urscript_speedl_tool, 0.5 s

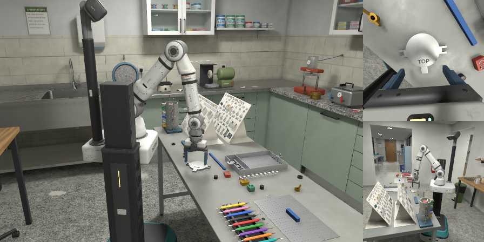R 75 660 1371, 0 100 0, 94 0 -34, 100. Base. Camera 713, 0 30 95, 100 0 0

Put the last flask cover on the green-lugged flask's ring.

speedl(in_tool([-0.029, 0.005, 0.046, 0.00, 0.00, 0.00]), a=5)
rq_move(117)
set_base([0.000, 0.000, 0.000])
